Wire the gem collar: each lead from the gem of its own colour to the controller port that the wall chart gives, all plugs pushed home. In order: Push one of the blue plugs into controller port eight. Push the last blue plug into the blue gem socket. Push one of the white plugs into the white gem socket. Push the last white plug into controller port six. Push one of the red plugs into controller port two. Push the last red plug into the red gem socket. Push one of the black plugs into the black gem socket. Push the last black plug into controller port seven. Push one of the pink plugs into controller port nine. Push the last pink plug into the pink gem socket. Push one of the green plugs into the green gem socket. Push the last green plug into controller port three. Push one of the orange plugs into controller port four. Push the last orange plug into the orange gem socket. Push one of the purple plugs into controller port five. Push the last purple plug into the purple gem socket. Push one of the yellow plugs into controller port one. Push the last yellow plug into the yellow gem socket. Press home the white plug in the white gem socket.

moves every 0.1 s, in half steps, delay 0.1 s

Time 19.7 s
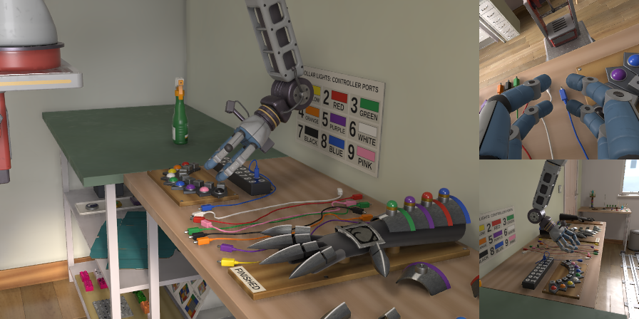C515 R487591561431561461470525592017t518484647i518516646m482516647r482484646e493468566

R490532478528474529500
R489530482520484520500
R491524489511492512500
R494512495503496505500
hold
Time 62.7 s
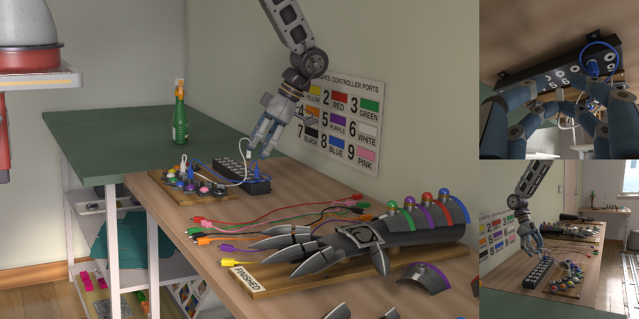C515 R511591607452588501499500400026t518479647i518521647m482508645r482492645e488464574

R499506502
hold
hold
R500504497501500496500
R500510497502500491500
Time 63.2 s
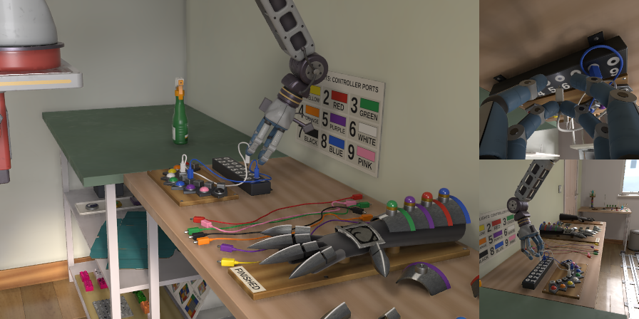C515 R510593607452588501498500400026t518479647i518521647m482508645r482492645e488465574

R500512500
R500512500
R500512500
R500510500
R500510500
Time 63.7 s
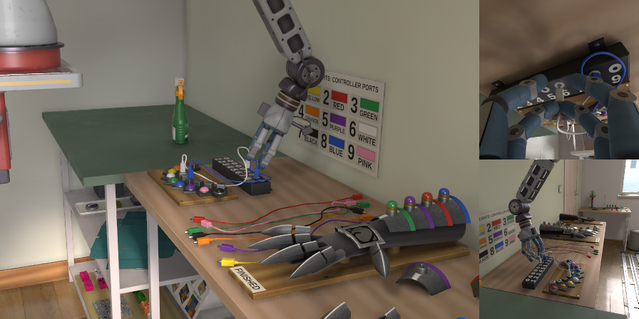C515 R510596607455589501498501400026t518479647i518521647m482508645r482492645e488465574

R500512500
R498516499
R496518499
R496518499
R496520499
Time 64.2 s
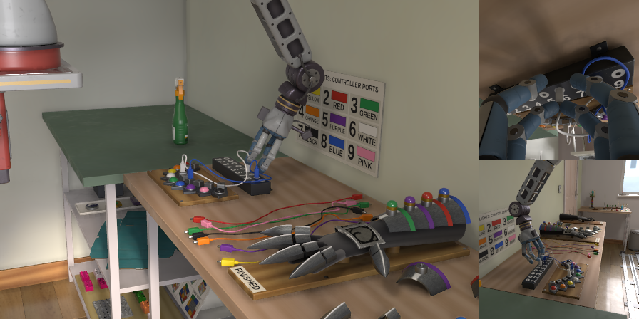C515 R510598607454589501498501400026t518479647i518521647m482508644r482492644e488468575

R496522499
hold
hold
R497512497t500505500i500497500m500506503r500494503
R498504499t500503499i500497499m500503502r500497502
R497502500t500507497i500491497m500497500r500503500
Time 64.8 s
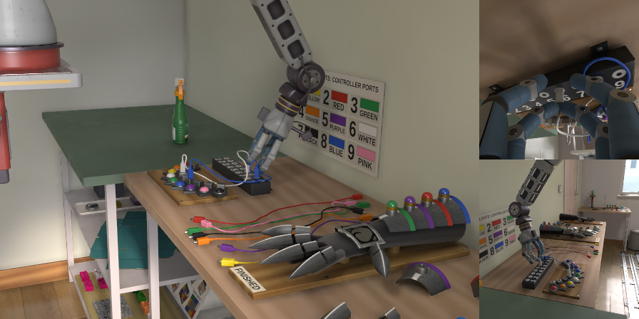C515 R510598607454589502498501400022t518482647i518520647m482510644r482491644e488468574

R500498500t500501500i500497500m500507502r500492502
R507484498500500497500t500500501m500508502r500490503
R515466497502500494500m500508502r500489503
R521448497504496483500m500502501r500497501
R526442494504490474500m500499500r500501500
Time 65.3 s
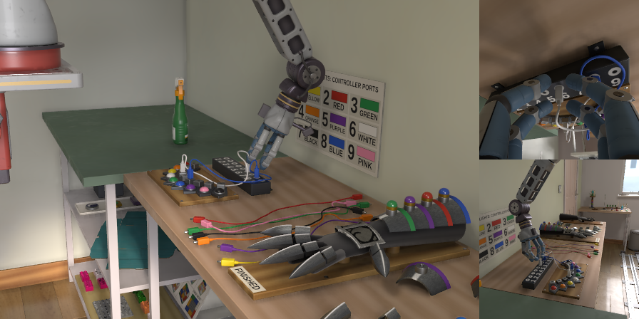C515 R512593606457590502499502400017t518484647i518516646m482518647r482481647e488460574

R529444491503486469500r500503499
R531454485505486467500r500502499
R533464480506484466500
R535474477505484467500
R536484476505484467500
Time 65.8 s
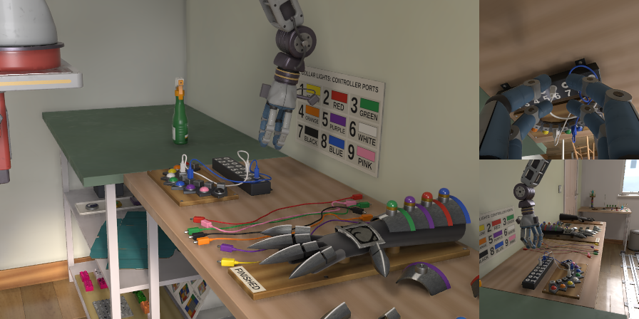C515 R521581603485599503512505401017t518483647i518516646m482517647r482484647e483441571

R536490476506484468500
R535494475507484467500
R535498475507484467500
R534502476509482468500
R534504476508482470500
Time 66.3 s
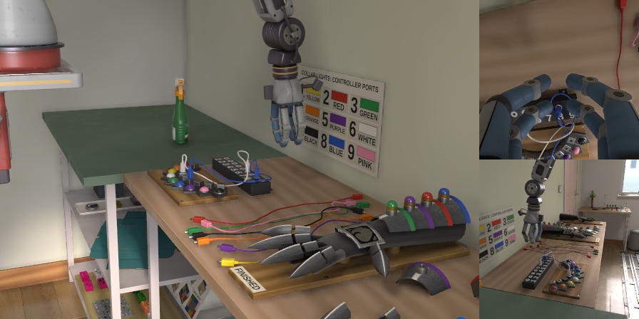C515 R531580596513599508528504404017t518483647i518516646m482517647r482484646e482434567

R533506473510482469500
R533508473510482469500
R534512469512484471500
R537512469515484470500
R537512469516484469500
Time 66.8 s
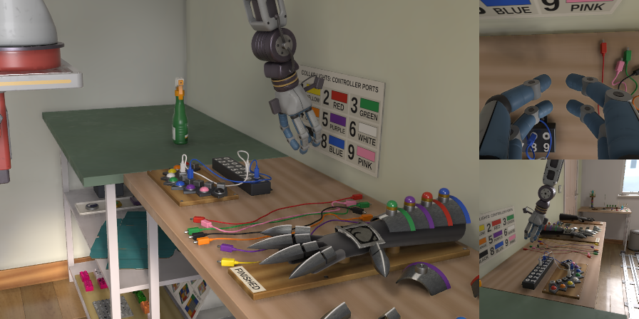C515 R541581589537590521544503410017t518483647i518516646m482517647r482484646e487436560

R536514470516486469500
R537518469518488470500
R539520467520488470500
R537522466520490470500
R537526466520492470500
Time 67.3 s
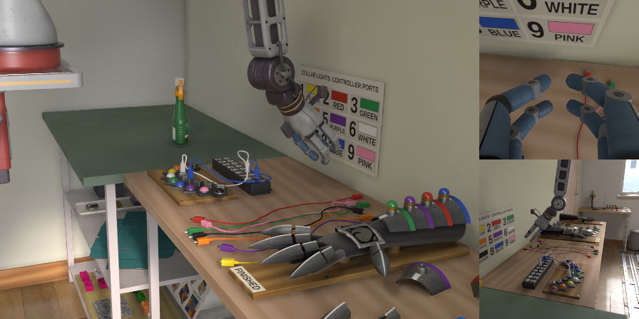C515 R551585581556573540556503417017t518483647i518516646m482517647r482484646e496449549

R539532467520492470500
R537538469520492470500
R531540476518494473500
R526540485515494476500
R520534496510496482500
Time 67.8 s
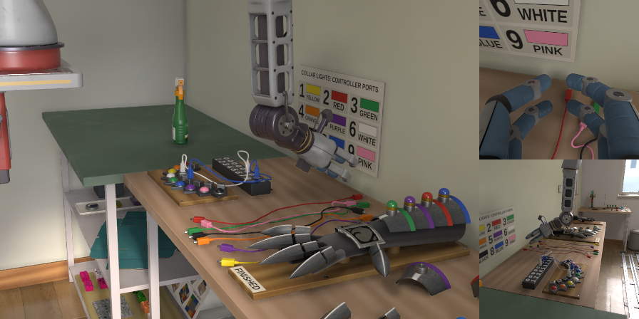C515 R560593575569549554561502421017t518484647i518516646m482517647r482484646e503471537

R513528498
R507514501501500496500
hold
hold
hold
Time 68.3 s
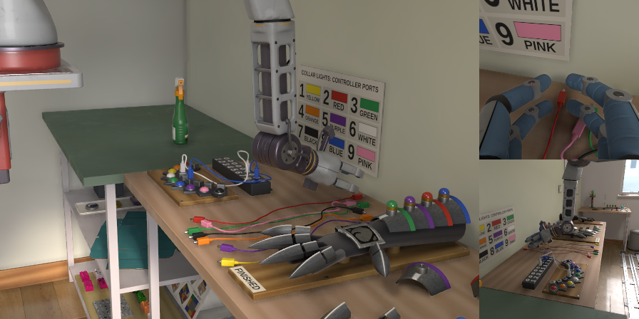C515 R563598574571542557562500422017t518484647i518516646m482517647r482484646e503477536

R503510505t500501500m500499500
R508520509t500505498i500495498m500493497r500506498
R511528512t500502500i500499500m500498500r500501500
R511528509t500502499i500498499m500497499r500502499
R508524507t500505498i500492497m500492497r500508497
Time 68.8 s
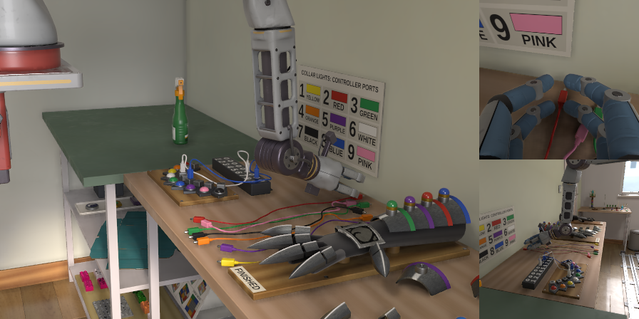C515 R565603576571542557562500422012t518486646i518514646m482513646r482486646e503483538

R506518502t500499500i500501500m500500501r500499500
Rt500502499i500497499m500496499r500503499
R498508499t500497502i500504503m500506503r500496503
Ri500503502m500507502r500497502
Rm500508502
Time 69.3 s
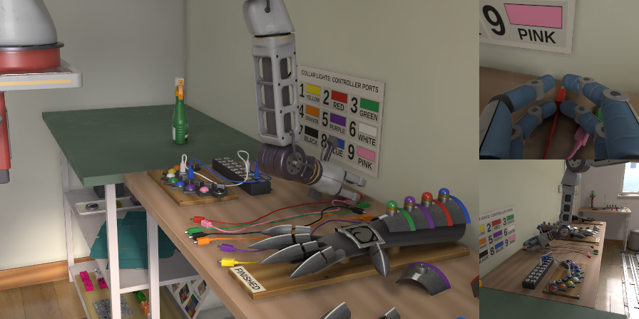C515 R566604577571542556563499422011t518487646i518513646m482510646r482487646e503484538

Rm500508502
hold
hold
hold
Rt500493500i500507500m500492500r500510498
Rm500484493r500516493
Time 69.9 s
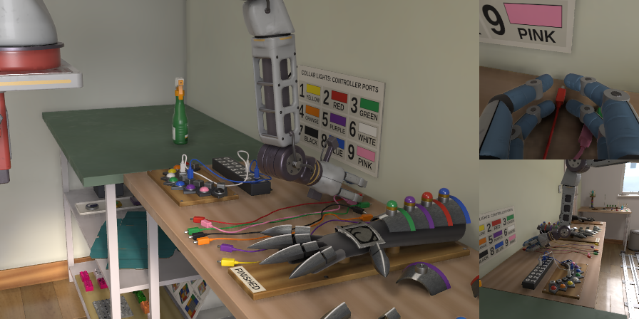C515 R566605577571542557562499422013t518486647i518514646m482516647r482486647e503485538

hold
hold
Rm500491496
hold
hold
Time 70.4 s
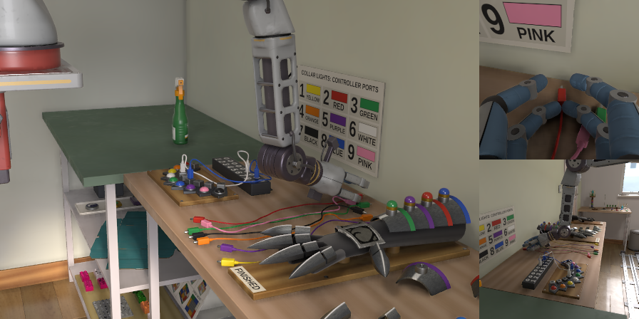C515 R566605577571542556563499422026t518479647i518521647m482511645r482495643e503485538

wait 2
R496484502m500491497
R492462506500502506500
R483438517493504515500
R472430529486504525500
R461434543481504531500
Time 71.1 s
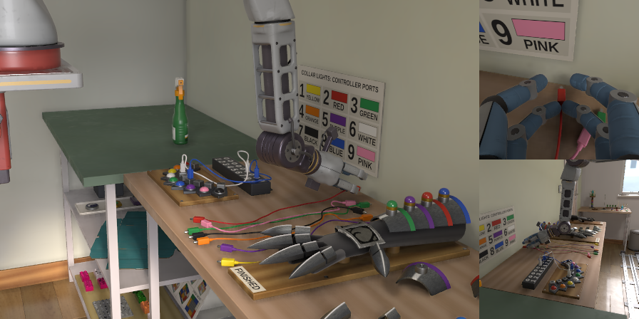C515 R563596579569549554561501421026t518479647i518521647m482511645r482495643e502468542

R454448548478504531500
R450460552478506531500
R449468551480508533500
R447474552480508533500
R449476551478508531500
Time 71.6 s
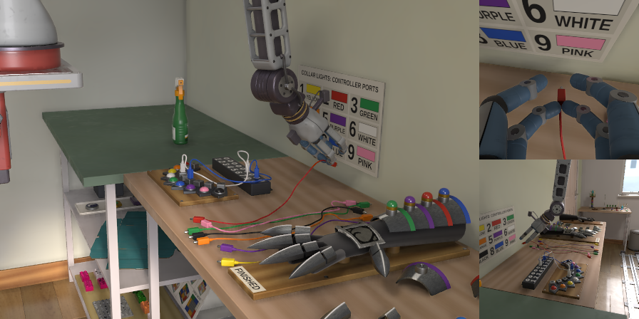C515 R550585591553575539556504417026t518479647i518521647m482511645r482495643e491445558

R450480552480510530500
R450484549481512531500
R450486549483514533500
R451486548483516533500
R451490545483516533500
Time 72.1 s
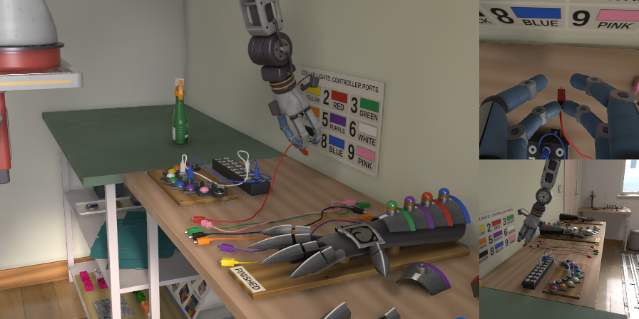C515 R537581604532592521546504411026t518479647i518521647m482511645r482495643e481436571

R451492545485516532500
R450494546487514534500
R450494546487514534500
R449498544487516534500
R448498545488514532500
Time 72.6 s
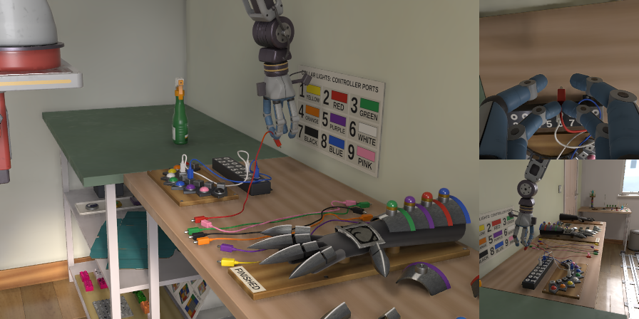C515 R523579616505600506532504405026t518479647i518521647m482511645r482495643e476439580

R447502547490514533500
R444506547489512535500
R441514550490510536500
R439524550490508536500
R448542540491508532500
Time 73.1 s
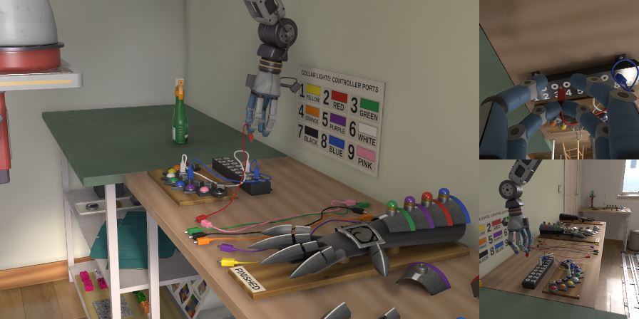C515 R507581628475597497520502402026t518479647i518521647m482511645r482495643e475452588

R459554526491506526500
R474548512494504519500
R486534504498502509500
R494518500500502503500
hold
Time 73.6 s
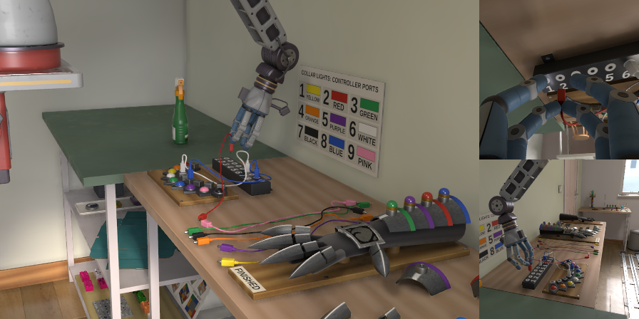C515 R499591633458591493516500401026t518479647i518521647m482511645r482495643e476467591

hold
hold
hold
hold
R503500500
hold
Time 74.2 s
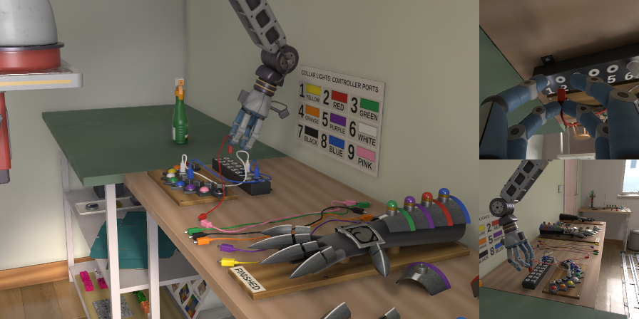C515 R499592633458591494516500401026t518479647i518521647m482511645r482495643e476468591

R501500498
hold
hold
R497504500501500493500
R496508502503500487500
R496510502503500490500
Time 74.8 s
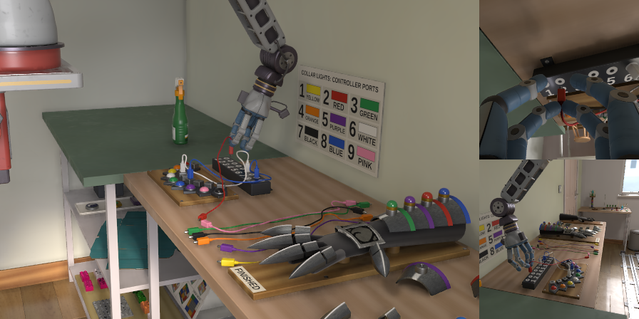C515 R499593633462592494516500401026t518479647i518521647m482511645r482495643e475466591

R497512500
R498510499
R498510499
R500510500
R500512500
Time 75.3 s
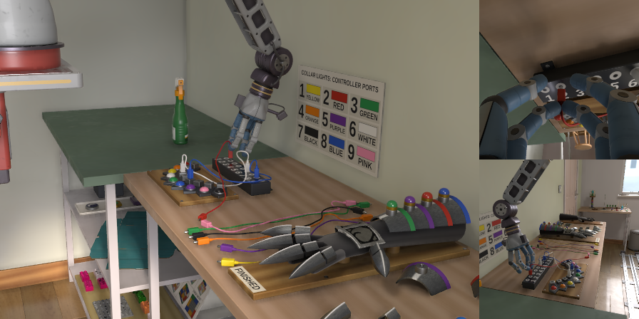C515 R498595633464593495516501401026t518479647i518521647m482511645r482495643e475467592

R500516500
R497520500
R496518499
R494520498
hold
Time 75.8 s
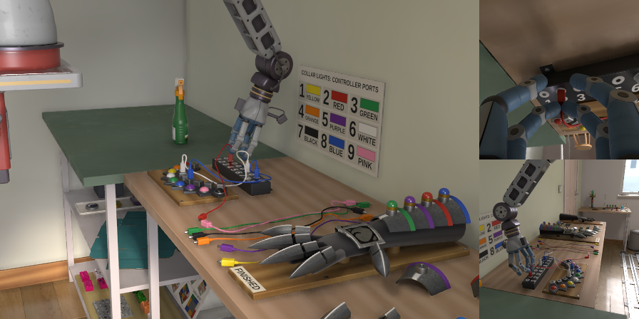C515 R498597633464593495516501401026t518479647i518521647m482510644r482494643e475469592

hold
hold
R496510499t500504500i500497500m500506503r500494503
R498502499t500502499i500498499m500503502r500496502
Rt500507498i500491497m500497500r500503500
R500496500t500502500i500497500m500505502r500493502
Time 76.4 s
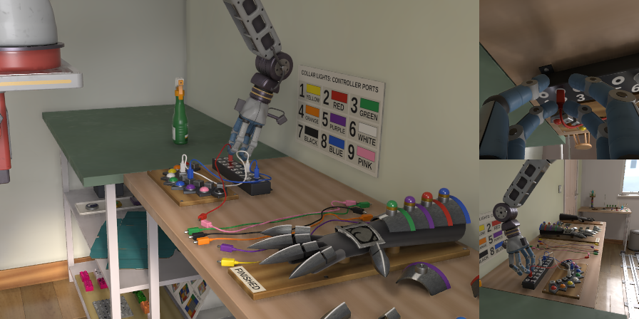C515 R498598633464593495516501401019t518483646i518517645m482512645r482491645e475469592

R506478500501496498500r500492502
R511458499504490498500m500506502
R511442493508472497500m500502500r500497500
R506440484511452499500
R499448473511440502500
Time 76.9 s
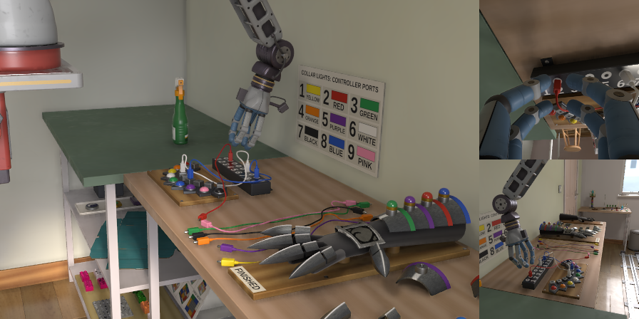C515 R500587631466594493535506406017t518483647i518516646m482517647r482484646e474459590

R494464461510436506500
R488478456508434509500
R487488454507434511500
R485496456508436512500
R485500459507436514500
